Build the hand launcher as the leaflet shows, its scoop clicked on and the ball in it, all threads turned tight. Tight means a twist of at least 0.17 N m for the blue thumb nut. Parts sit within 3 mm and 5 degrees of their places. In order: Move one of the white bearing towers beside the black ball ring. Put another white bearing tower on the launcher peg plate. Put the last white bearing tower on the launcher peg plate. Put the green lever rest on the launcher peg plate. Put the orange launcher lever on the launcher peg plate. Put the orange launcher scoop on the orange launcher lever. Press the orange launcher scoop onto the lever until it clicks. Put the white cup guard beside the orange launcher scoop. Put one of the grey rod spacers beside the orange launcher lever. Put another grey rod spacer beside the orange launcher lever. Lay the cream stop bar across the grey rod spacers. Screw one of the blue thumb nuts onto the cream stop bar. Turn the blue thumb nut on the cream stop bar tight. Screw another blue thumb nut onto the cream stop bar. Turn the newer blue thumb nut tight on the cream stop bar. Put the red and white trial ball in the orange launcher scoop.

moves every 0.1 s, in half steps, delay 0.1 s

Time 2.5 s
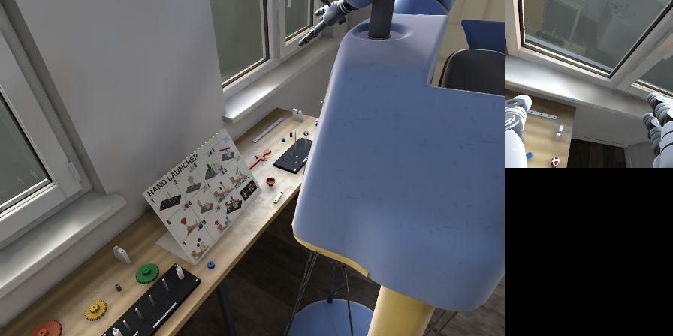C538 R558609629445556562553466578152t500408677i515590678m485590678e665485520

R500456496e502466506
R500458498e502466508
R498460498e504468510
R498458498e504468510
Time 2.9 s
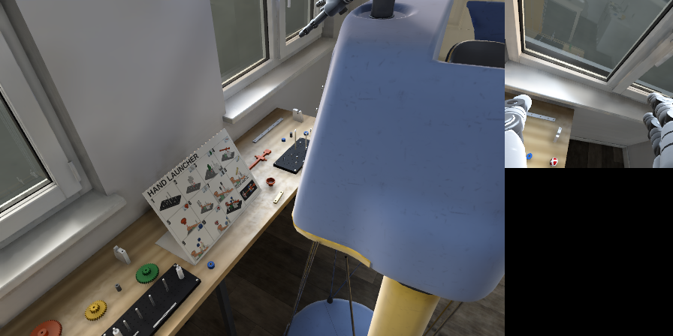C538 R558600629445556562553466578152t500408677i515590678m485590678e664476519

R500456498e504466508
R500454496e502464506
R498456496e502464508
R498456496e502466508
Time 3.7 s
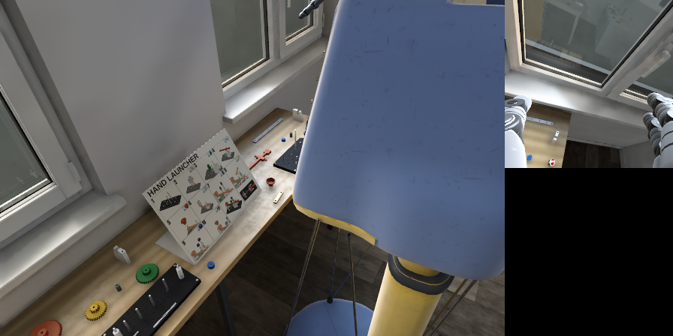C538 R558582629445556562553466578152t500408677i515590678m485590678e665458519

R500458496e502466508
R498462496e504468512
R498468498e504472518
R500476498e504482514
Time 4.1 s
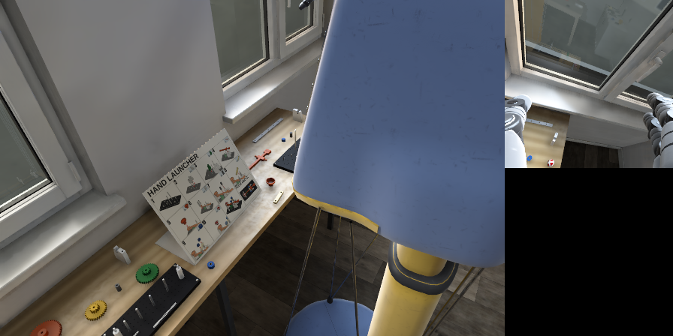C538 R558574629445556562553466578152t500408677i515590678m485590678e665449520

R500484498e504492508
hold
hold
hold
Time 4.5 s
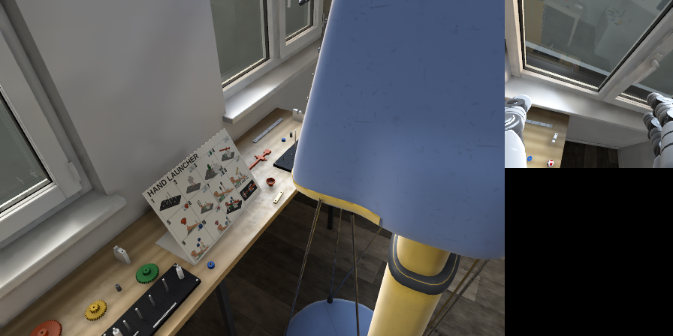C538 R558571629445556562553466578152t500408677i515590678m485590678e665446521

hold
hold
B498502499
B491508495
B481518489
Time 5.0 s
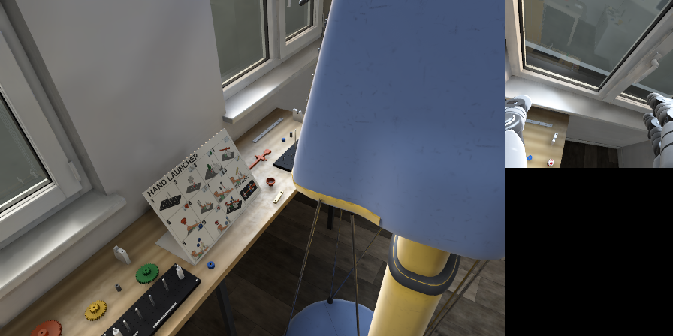C538 R559571628446556562553466578152t500408677i515590678m485590678e665446520

B472527483
B465533479
B460537477
B461537478
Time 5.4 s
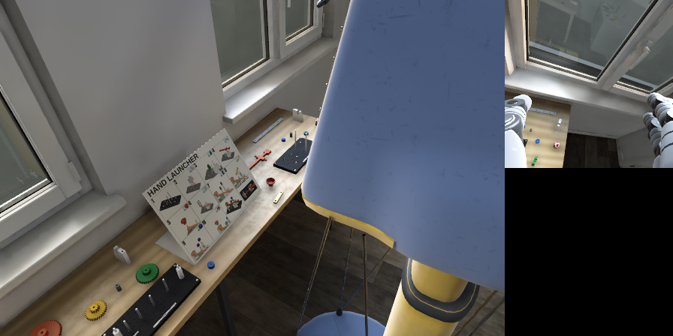C538 R576570609449556565558466574152t500408677i515590678m485590678e675445498

B465533480
B472526483
B482517488
R494502508
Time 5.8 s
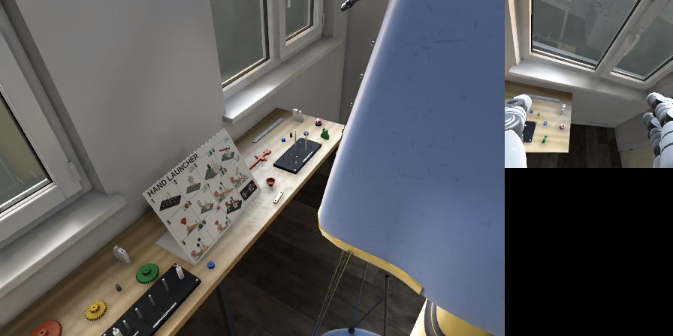C538 R594570590452556568562466571152t500408677i515590678m485590678e687446474

hold
hold
hold
hold
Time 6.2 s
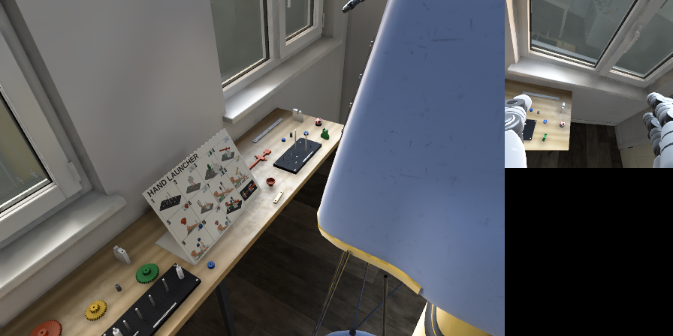C538 R594571591453556568562466571152t500408677i515590678m485590678e688446471

hold
hold
hold
hold
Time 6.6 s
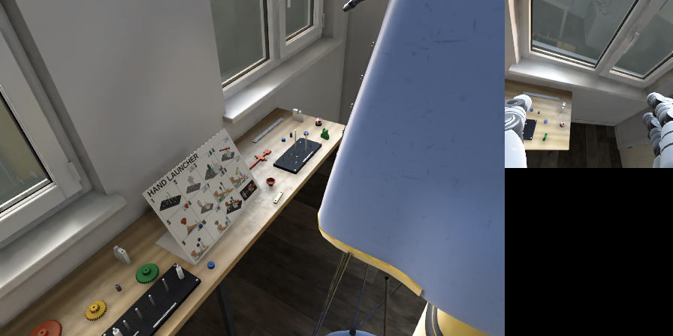C538 R594570589453556568562466571152t500408677i515590678m485590678e688445470

hold
R480510496494500506500e526534520
R460524493488498512500e545562539
R444536495482498516500e533562561
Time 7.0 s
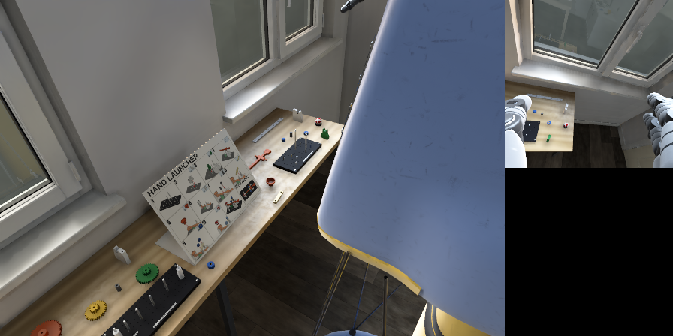C538 R591572590451557566563470572152t500408677i515590678m485590678e690448471

R428546497476498518500e511556580
R410558495470498522500e497558596
R396562494466498525500e490566606
R390560494464498521500e484572610
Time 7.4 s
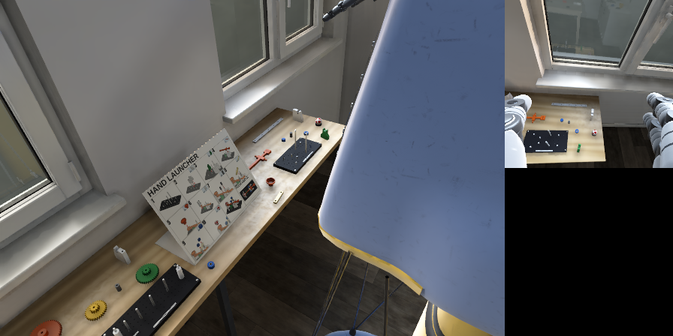C538 R574584589441560554564495576152t500408677i515590678m485590678e693461487

R390558494462498519500
R390554492462500517500
R390550490464502513500
R388546484464502509500
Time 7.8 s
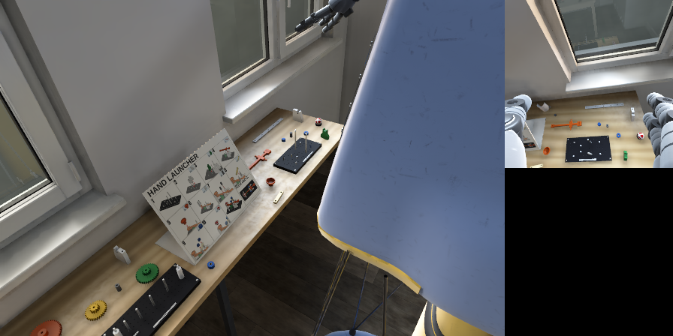C538 R549598587432565535563526573152t500408677i515590678m485590678e688477511

R388542478464502507500
R396536470468504502500
R405530463474504500500
R425520465480504498500
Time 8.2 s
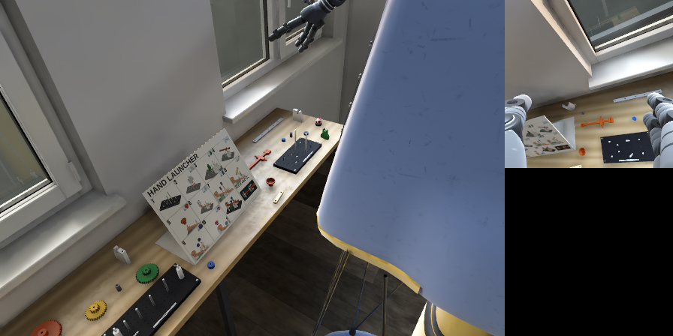C538 R525608582431569520563546562152t500408677i515590678m485590678e680498532

R450512471488502498500
R464506475492502498500
R466504475492502498500
R466506477492502498500e488592526
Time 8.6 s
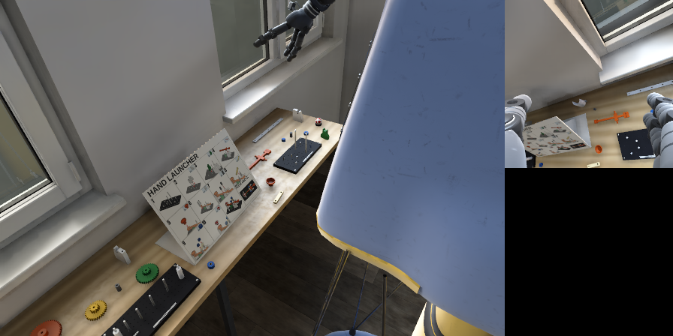C538 R513611576432572514565551556152t500408677i515590678m485590678e675517542

R466508479492502498500e490614524
R468506480492504498500
R472504480494504498500e480638516
R474504480494502498500e474616512
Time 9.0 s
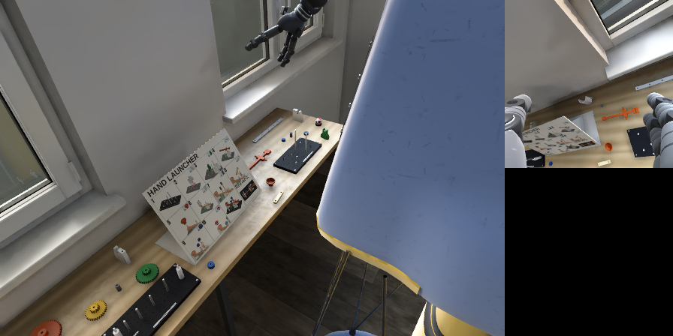C538 R506614572433573511567554551152t500408677i515590678m485590678e672542547

R474502478496502498500e462594513
R474504476496502496500
R474502476494502496500
R472502478494504496500
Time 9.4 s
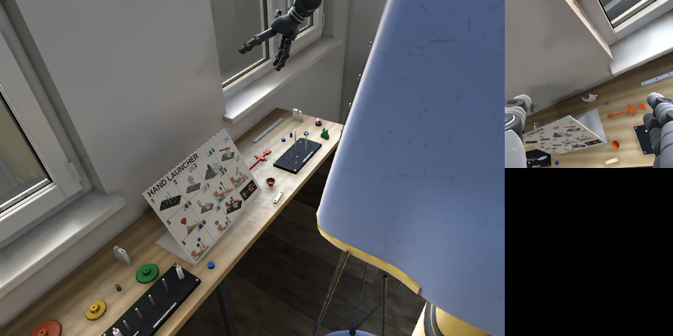C538 R500615568434575508568555548152t500408677i515590678m485590678e664565550

R472504478494504498500
R462506469494504496500
R449508455492506494500
R439508447490506494500
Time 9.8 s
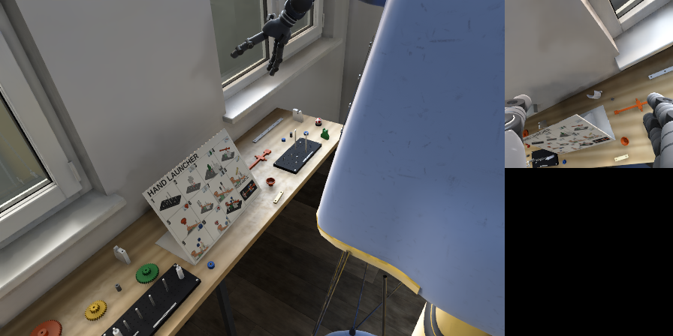C538 R492617562436577506571556543152t500408677i515590678m485590678e653578553

R431510439488508492500
R421514427486510490500
R419512421488510490500
R429510425492508490500e390512516
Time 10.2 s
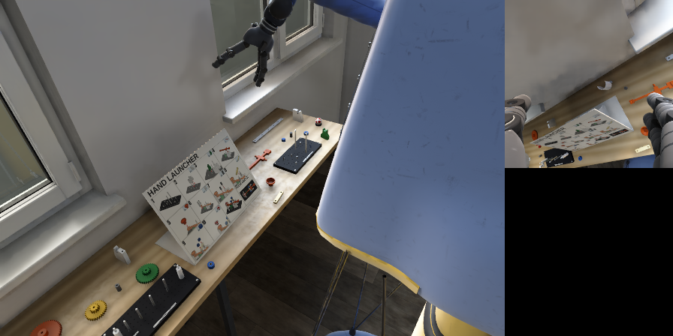C538 R476620548441581502577555533152t500408677i515590678m485590678e628592557

R437508431492508490500e410480519
R441506431492510492500e416464519
R441506429494510492500e416460519
R439506425494508492500e410456515
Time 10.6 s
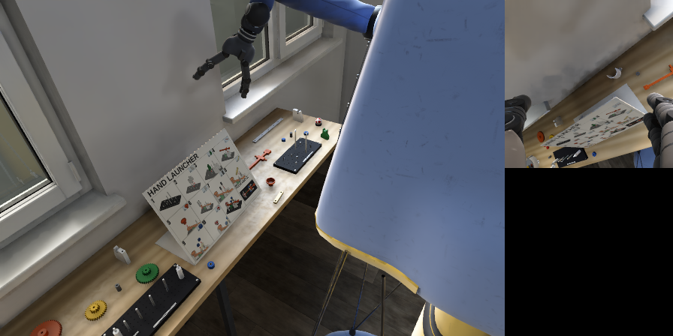C538 R462623533447585502582552524152t500408677i515590678m485590678e605590561

R437506421496510492500e406452513
R435504415496512492500e394444508
R433506409496512492500e388442502
R429508407496512492500e378440492
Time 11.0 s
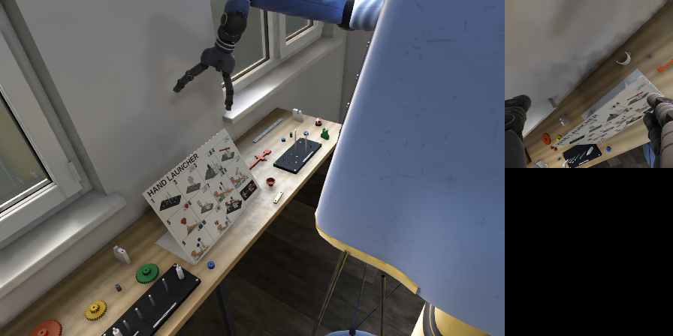C538 R448625515452588503587547515152t500408677i515590678m485590678e581579564

R419512409498516492500e366442482
R409516413500518492500e355448468
R409520429502518494500e367442462
R415522447504516498500e393428466
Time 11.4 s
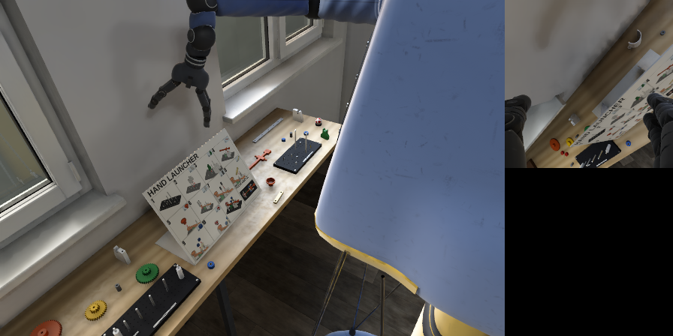C538 R429629497458591508591542503152t500408677i515590678m485590678e550566559

R433516467504512500500e424426473
R454510479502508500500e448438479
R472504488502506502500e472464488
hold
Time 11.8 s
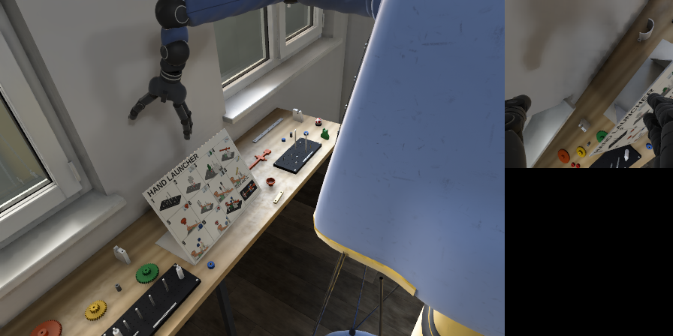C538 R416633491460591514591541496152t500408677i515590678m485590678e530550552

hold
hold
R498498496
B498504500
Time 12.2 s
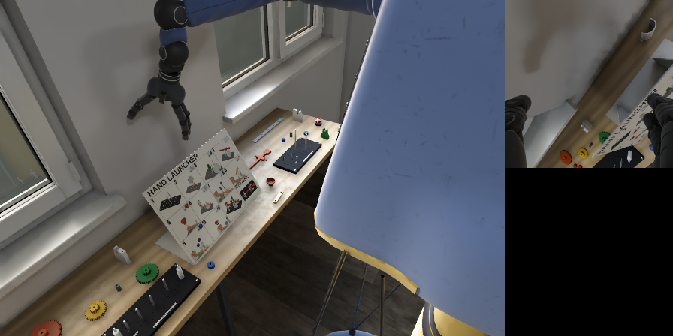C538 R415633491459590514591542495152t500408677i515590678m485590678e528548551

B494515499
B489529499
B485540499
B484545499
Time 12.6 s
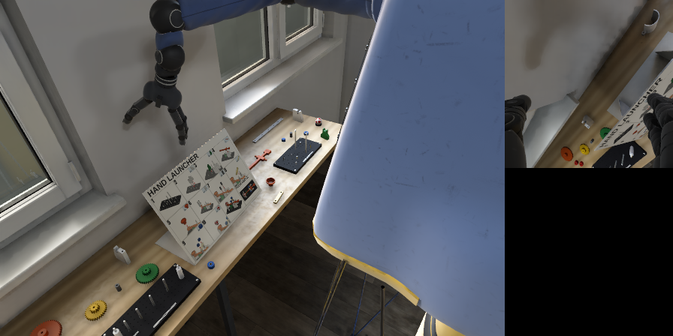C538 R413634482459590514591542495152t500408677i515590678m485590678e526548544

B484543499
B487535500
B492523500
R506500512498500500500
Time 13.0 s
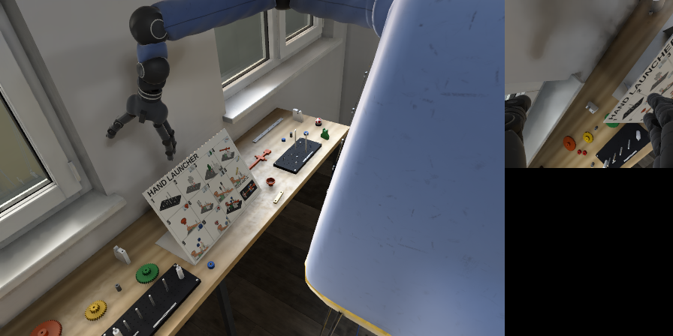C538 R407633463460590515591542495152t500408677i515590678m485590678e521548526

hold
hold
hold
hold
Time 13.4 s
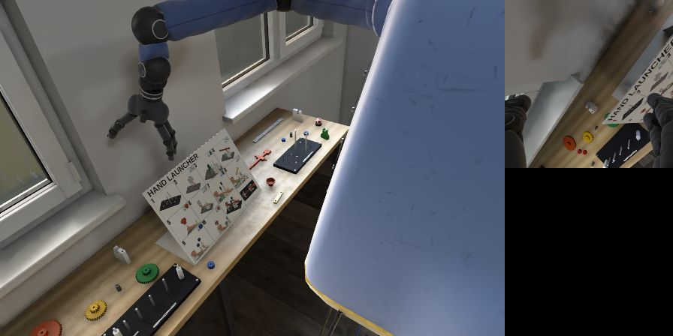C538 R408634465460590514591541495152t500408677i515590678m485590678e522548524

hold
hold
hold
hold
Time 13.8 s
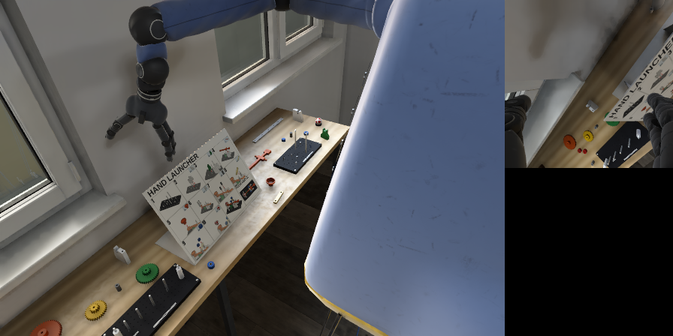C538 R407633463460590514591541495152t500408677i515590678m485590678e521548523

hold
R490506486496510500500t500507500i500493500m500493500e486488494
R478516476490520498500t500512500i500488500m500488500
R467524466484530498500t500511500i500489500m500489500e458472477
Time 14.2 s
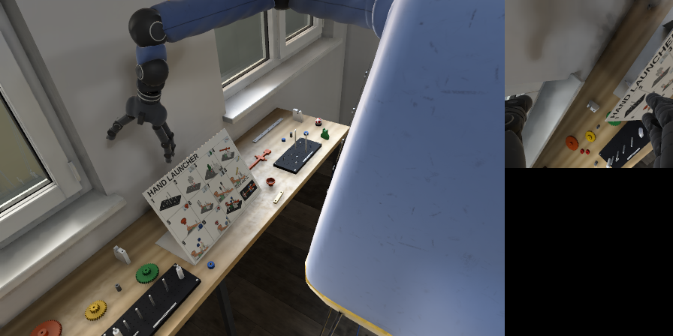C538 R406635462460591514590541489151t500412677i515586679m485586679e520547523

R459534465480540500500t500509499i500490499m500490499
R453540461476548502500t500507500i500489500m500489500e454520469
R453552455474552504500t500506500i500489500m500489500e456546469
R449550455474554508500t500506500i500488500m500488500e462556471
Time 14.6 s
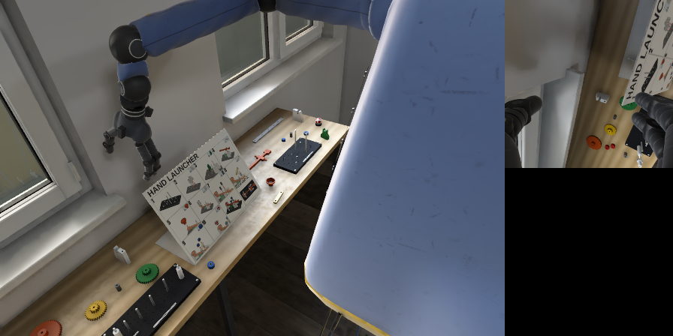C538 R396644454464593511581537454124t500425677i515571678m485571678e509546516

R451554455474554512500t500507500i500489500m500489500e470572470
R459560459476554514500t500507500i500489500m500489500e480578474
R463566461476554514500t500508500i500488500m500488500
R467572464476554508500t500509500i500488500m500488500
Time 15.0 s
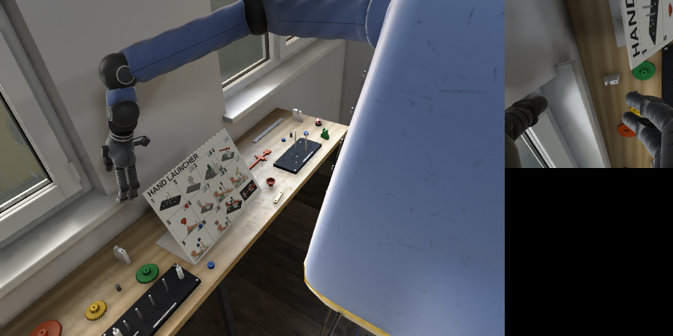C538 R386657445461592509551529419102t500433677i515558678m485558678e501559509

R472574468474554500500t500509500i500488500m500488500
R476576472474554492500t500509500i500488500m500488500
R480576476474554486500t500509500i500488500m500488500
R482574476476552480500t500509500i500488500m500488500
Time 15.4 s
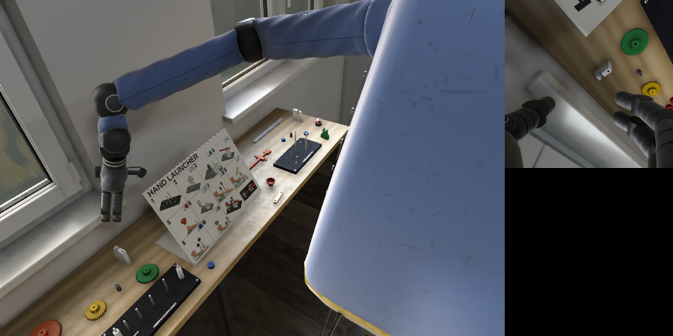C538 R380674439467594506512510401077t500443677i515544678m485544678e495576500

R482574478478552476500t500511500i500488500m500488500e451542431
R482570478482550474500t500511500i500488500m500488500e439514425
R484566478484550472500t500512500i500494500m500494500e435498419
R486556482488544476500t500512500i500495500m500495500e437498419
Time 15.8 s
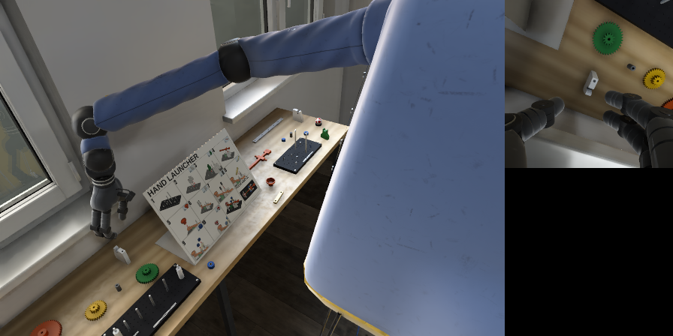C538 R376691435486599499473495404051t500456677i515529678m485529678e484584486

R488550486492536480500t500513500e451512423
R494540490494526486500t500503499i500497499m500497499e467520439
R498532492498516492500t500509497i500492498m500492498
R498514496t500502500i500499500m500499500
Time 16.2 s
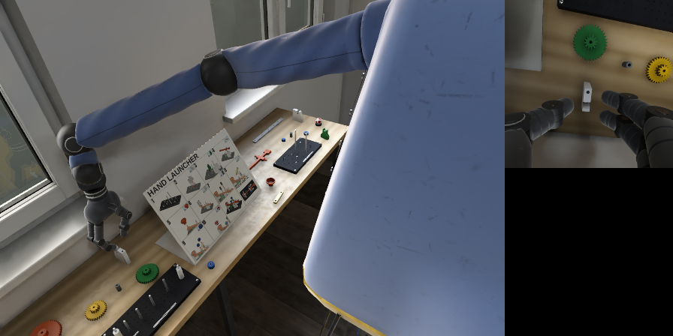C538 R374702432499600494449494414036t500467677i515526678m485526678e475586471

Rt500510498i500495499m500495499
R502498498t500500501i500504501m500504501
R502498498500500500500t500501501
hold
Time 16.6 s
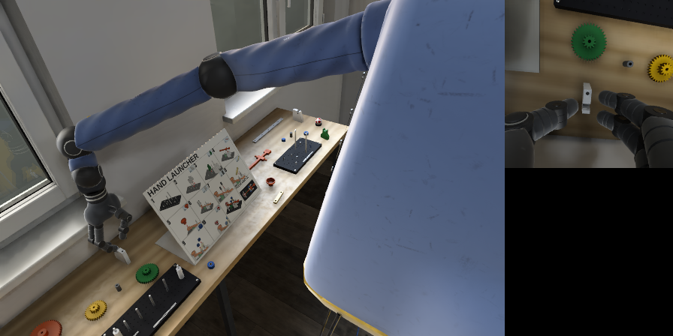C538 R374704432500600494448495415027t500473676i515523677m485523677e474587468

R500502498
R492522504500502500500
R486542510500504500500
R490546506
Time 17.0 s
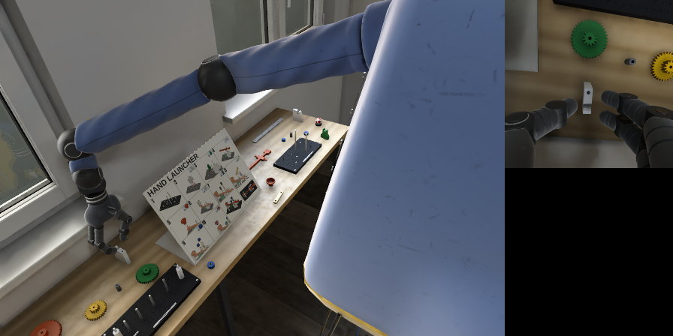C538 R372707433500600494447495415030t500473677i515526678m485526678e473588467

R496538500t500505500i500496500m500496500
R500524496i500495500m500495500
R502512498t500505500i500495500m500495500
R502504500t500505500i500495500m500495500
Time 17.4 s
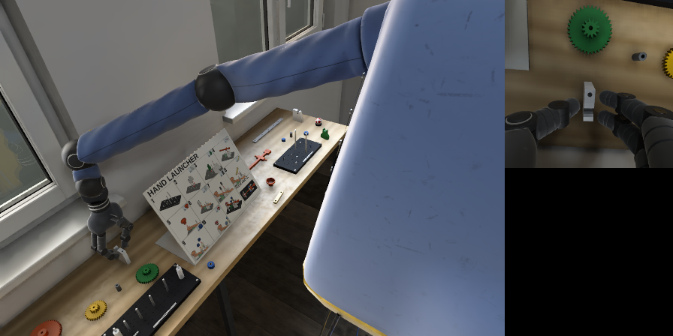C538 R371715434500600494446495416023t500477677i515523678m485523678e472592461

Rt500505500i500495500m500495500
Rt500505500i500495500m500495500
Rt500505500i500495500m500495500
Rt500505500i500495500m500495500
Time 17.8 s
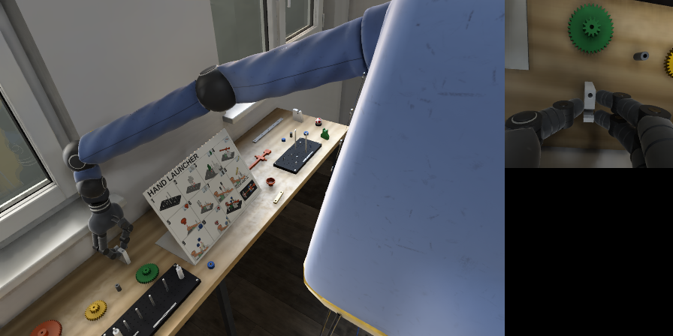C538 R371716434500600494446495416012t500482677i515517678m485517678e472593461

Rt500504498i500497499m500497499
Rt500513494i500490496m500490496
R502496496t500522489i500484492m500483492
R502492496t500524488i500481492m500481492
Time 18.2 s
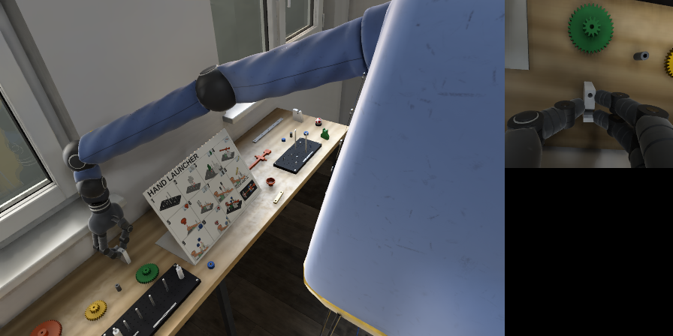C538 R371716434500600494446495416009t500484676i515516678m485516678e472593461

R502488498t500524488m500481492
R502482498
R500478496
R500484498
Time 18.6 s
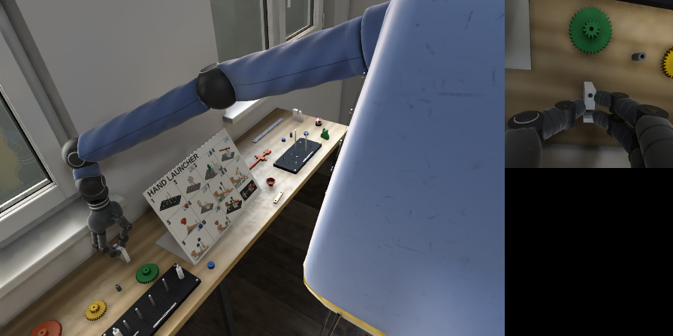C538 R371714434499600494446495416007t500485676i515515678m485515678e472592463

hold
R502496496
hold
hold
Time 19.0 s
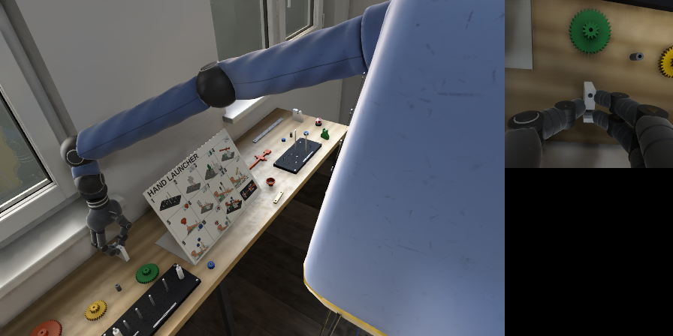C538 R371712434499600494446495416007t500485676i515515678m485515678e472591463

R504486500
R508472502502502502500
R518446512502508506500
R530422524504514512500
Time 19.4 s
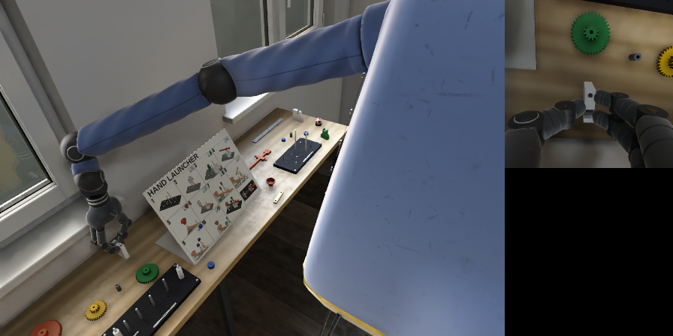C538 R372708435498600495445495417007t500485676i515515678m485515678e473590466

R538408531504518516500
R543404533504518520500e568472601
R547400535506520522500e574468599
R549394535506520526500e577468593
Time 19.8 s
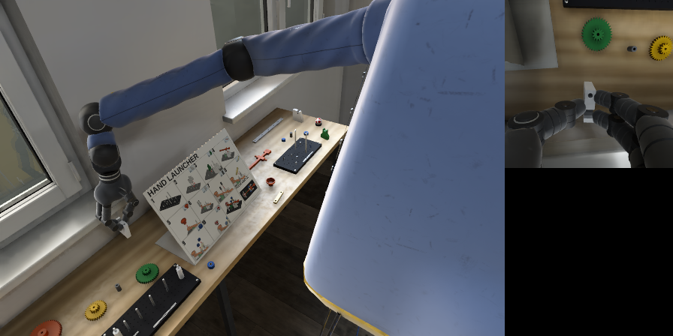C538 R381688442484599500436489424007t500485676i515515678m485515678e487585489

R549392535506522526500e581468587
R549390537504522526500e575464575
R551392537504520522500
R551394537502520518500
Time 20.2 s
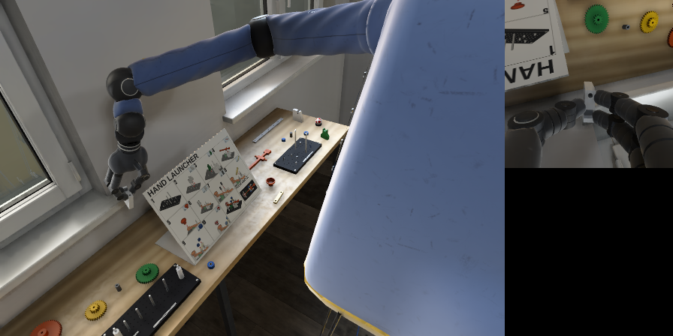C538 R391664451464593509427478435007t500485676i515515678m485515678e505576509

R549394539498522512500
R553396541496520504500
R563410551496520500500
R575434563498522498500e565456543
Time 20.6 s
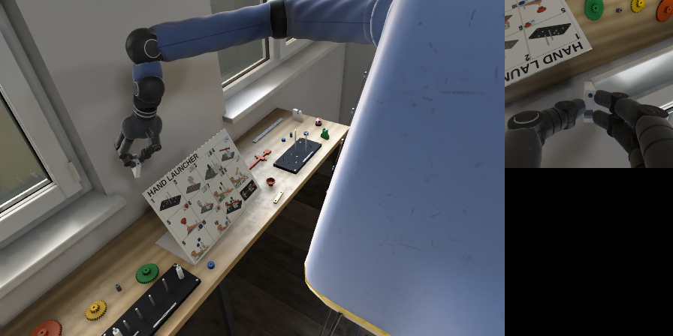C538 R401644459458590513421471446007t500485676i515515678m485515678e518567520

R585464571498522496500e575432547
R589490573498520496500e585404549
R593506575498522496500
R593512575496522496500e587390533
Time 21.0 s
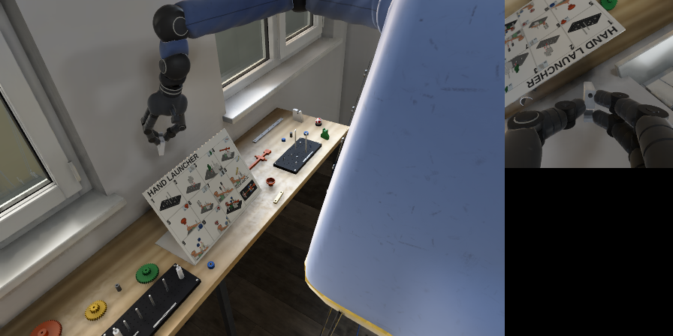C538 R422635478461590518413470461007t500485676i515515678m485515678e534551530

R593520577496520496500e588394529
R603514588498524498500e608432530
R601512580498522498500e610494526
R597518577498522498500e606516522
